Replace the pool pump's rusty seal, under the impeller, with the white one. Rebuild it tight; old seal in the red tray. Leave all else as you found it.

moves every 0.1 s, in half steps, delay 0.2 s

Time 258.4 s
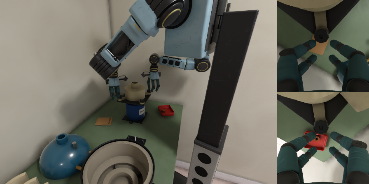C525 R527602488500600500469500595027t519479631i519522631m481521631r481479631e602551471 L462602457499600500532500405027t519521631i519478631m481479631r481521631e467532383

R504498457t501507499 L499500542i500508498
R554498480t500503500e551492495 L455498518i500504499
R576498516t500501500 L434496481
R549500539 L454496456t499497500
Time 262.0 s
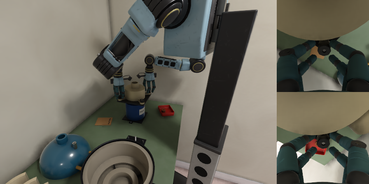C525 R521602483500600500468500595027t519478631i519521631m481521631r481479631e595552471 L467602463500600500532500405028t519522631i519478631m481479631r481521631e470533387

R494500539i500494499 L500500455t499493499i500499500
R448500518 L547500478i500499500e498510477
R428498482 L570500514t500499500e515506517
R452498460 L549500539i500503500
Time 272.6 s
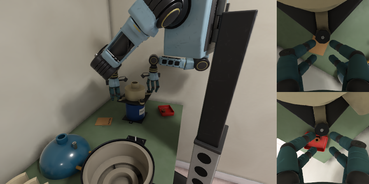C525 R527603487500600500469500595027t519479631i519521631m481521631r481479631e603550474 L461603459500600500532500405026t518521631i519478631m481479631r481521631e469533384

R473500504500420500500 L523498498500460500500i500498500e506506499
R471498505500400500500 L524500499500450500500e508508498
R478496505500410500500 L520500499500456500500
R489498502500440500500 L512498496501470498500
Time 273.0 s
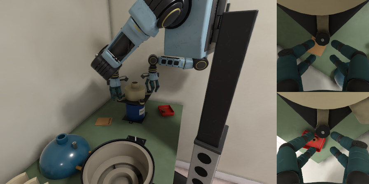C525 R525603487500600500450500587032t519476631i519524631m481524631r481476631e601549478 L463603459500600500541500409032t518524631i519476631m481476631r481524631e469533384

R497498501t500505500i500495500m500495500r500505500 Lt500495500i500505500m500505500r500495500
hold
Ri500495500r500505500 L500500496i500505500m500505500r500495500
Rt500499500i500495500m500495500r500505500 Lt500495500m500505500r500495500
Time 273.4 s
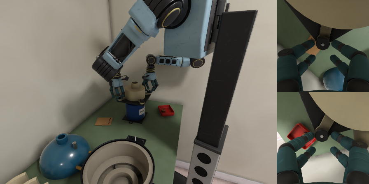C525 R522603488500600500420500561031t519476631i519523631m481524631r481476631e599547484 L465603459500600500558500418031t518524631i519476631m481476631r481524631e470534383

Rt500506498i500490497m500491497r500509497 Lt500497499i500507498m500506498r500495498
Rt500521491i500470485m500471486r500529486 L501500498t500487494i500523490m500521491r500480491
Rt500533483i500457470m500459471r500541471 Lt500477488i500537479m500533480r500467480
Rt500532482i500457468m500464473r500536472 Lt500475487i500539476m500532479r500467479
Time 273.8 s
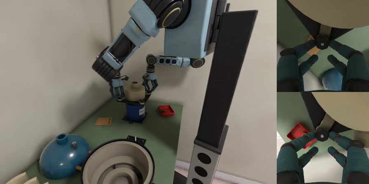C525 R522603488500600500420500560023t519479631i519518631m481517631r481483631e599547484 L465603458500600500558500419023t518519631i519479632m481483631r481517631e470534383

R501498498500502500500t500531484i500459471m500473480r500528480 L501498498500502500500i500539477m500523485r500476485
R501498498500506500500t500528486i500461474m500475483r500525483 L501498498500506500500t500477489i500538478m500522486r500478487
R503498495500524500500t500527487i500462476m500477485r500523484 L499498502500524500500i500537479m500521487
R505498492500550500500t500526488i500463477m500478486r500522485 L497498505500550500500t500478490m500521487r500480487
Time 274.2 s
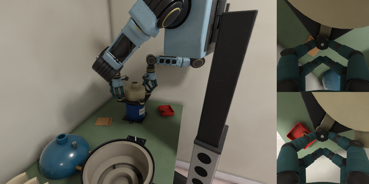C525 R522603488500600500420500560019t519482630i519517631m481505625r481495626e599547484 L465603459500600500558500419019t518517629i519481631m481495625r481505625e470534383

R508498488500576500500t500525489i500465479m500479487r500521487 L496498509500576500500i500535481m500520488r500480488
R509498487500594500500t500524489m500480487r500520487 L497498512500594500500t500479491m500519489r500482489
R509498487500586500500t501524490i500466481m500480488r500519488 L500498512500584500500t500480491i500534482m500518489
R507498490500558500500t501523490i500467481m500481488 L500498507500556500500t500480492i500533483r500483490
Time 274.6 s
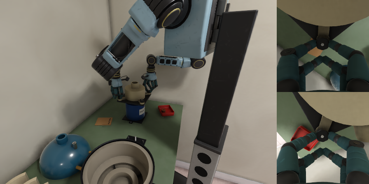C525 R523603487500600500434500575019t518481630i519517631m481505626r481495626e599548481 L465603459500600500540500408019t518517630i519481631m481495626r481505626e469533384

Rt501512496i500482493m500490495r500510495 Lt500490496i500518493m500509495r500491495
Rt501500500i500499500m500500499r500501500 Lt499500500i500500499m500501500r500499500
Rt500498500i500502500m500502500r500498500 Lt499502500i500498500m500498500r500502500
R501498498t500496500i500504500m500504500r500496500 Lt499504500i500496500m500496500r500504500
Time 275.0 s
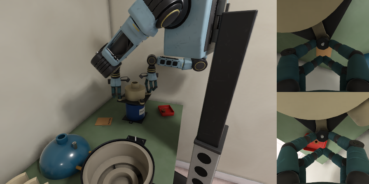C525 R524603486500600500465500594020t517481630i519517631m481505626r481495626e599551475 L464603461500600500505500400020t520517630i519481631m481495626r481505626e468531386

Rt500494500i500505500m500510502r500489502 L501498498500502500500t500506500i500494500m500489501r500511501
Rt501493500i500506499m500513503r500486503 Lt500507501i500494500m500487503r500513503
Rt501498501i500504500m500513504r500486504 Lt500503501i500497501m500487504r500513504
Rm500510503r500490503 Lm500490503r500510503
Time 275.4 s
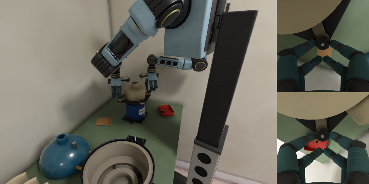C525 R524603485500600500467500594028t517477630i519521631m481510627r481491627e599551474 L464603461500600500503500400028t519522630i519477631m481490627r481510627e468531386

Rr500494502 Li500501500
Rm500504501r500496501 Lm500496501r500504501
hold
hold
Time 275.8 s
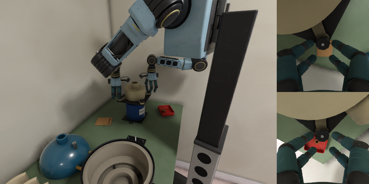C525 R524603486500600500467500594035t518475631i519525631m481523631r481477631e599551474 L464603461500600500503500400035t519525631i519474631m481477631r481522630e468531387

R501484498t500489500i500510500m500512500r500489500 L501484498t500511500i500489500m500489500r500512500
R504466498500502500500m500511500r500489500 L501464498m500489500
R522444495500510500500 L496436500
R548432493500520500500 L483414501500502500500
R580438490500532500500 L455412511500506500500
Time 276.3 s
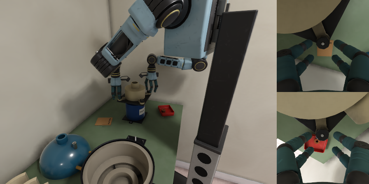C525 R524601486500600500467500594047t518468632i519531631m481531631r481469631e599551475 L464601461500600500503500400047t519532631i519469631m481470631r481531631e468531386

R605454489500542500500 L430422519500510500500
R607474489501544498500e597474465 L419444522500512500500
R595486490501540498500 L425462520500512500500
R564494494501526498500 L448480514
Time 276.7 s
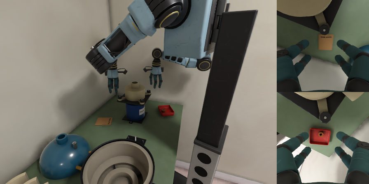C525 R534591485499600500481500598055t518464631i519535631m481535631r481465631e608549472 L459588463500600500500500400055t519536631i519465631m481465631r481535631e464526386

hold
hold
hold
L499498497
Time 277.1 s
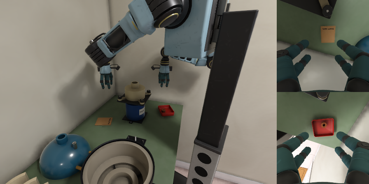C525 R546590484500600500498500600055t518464631i519535631m481535631r481465631e620545468 L449584465501600500495500400055t519536631i519464631m481465631r481535631e463522390

hold
hold
hold
hold
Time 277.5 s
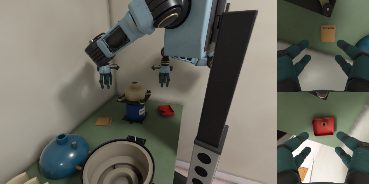C525 R546590484500600500499500600055t518464631i519535631m481535631r481465631e620545468 L448584466500600500495500400055t519536631i519464631m481465631r481535631e463521390

hold
hold
hold
hold
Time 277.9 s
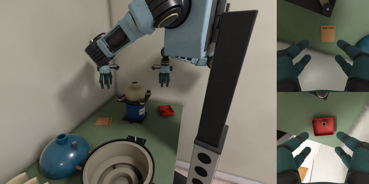C525 R546590484500600500499500600055t518464631i519535631m481535631r481465631e620545468 L448584466500600500495500400055t519536631i519464631m481465631r481535631e463521390

done
